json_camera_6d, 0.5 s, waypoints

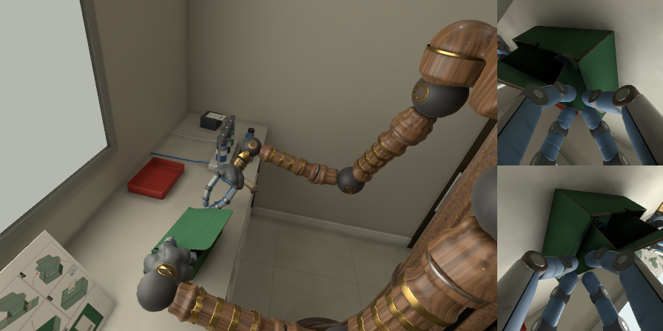R -149 151 1072, -57 80 -18, -46 -49 -74, 15, tips 0 -18 179, 23 -1 182, 0 17 179, -17 0 178. L -228 281 862, -13 7 99, 16 99 -5, 20, tips 0 18 179, 23 1 181, 1 -22 181, -17 0 179. Base. Camera 846, 12 -82 -56
{"right": {"position": [-0.149, 0.151, 1.072], "rotation": [0.681, 0.340, -0.648, -0.460, -0.491, -0.740], "gripper": 0.015, "thumb": [0.000, -0.018, 0.179], "index": [0.023, -0.001, 0.182], "middle": [0.000, 0.017, 0.179], "ring": [-0.017, 0.000, 0.178]}, "left": {"position": [-0.228, 0.281, 0.862], "rotation": [0.978, -0.153, 0.142, 0.161, 0.986, -0.052], "gripper": 0.020, "thumb": [0.000, 0.018, 0.179], "index": [0.023, 0.001, 0.181], "middle": [0.001, -0.022, 0.181], "ring": [-0.017, 0.000, 0.179]}, "base": [0.000, 0.000, 0.000]}

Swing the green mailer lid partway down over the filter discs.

{"right": {"position": [-0.145, 0.132, 1.089], "rotation": [0.692, 0.323, -0.645, -0.449, -0.507, -0.736], "gripper": 0.015, "thumb": [0.000, -0.017, 0.178], "index": [0.019, 0.000, 0.179], "middle": [0.000, 0.018, 0.179], "ring": [-0.017, 0.000, 0.178]}, "left": {"position": [-0.238, 0.286, 0.841], "rotation": [0.980, -0.157, 0.124, 0.162, 0.986, -0.034], "gripper": 0.016, "thumb": [0.000, 0.018, 0.179], "index": [0.019, -0.001, 0.179], "middle": [0.001, -0.017, 0.179], "ring": [-0.018, 0.000, 0.179]}, "base": [0.000, 0.000, 0.000]}
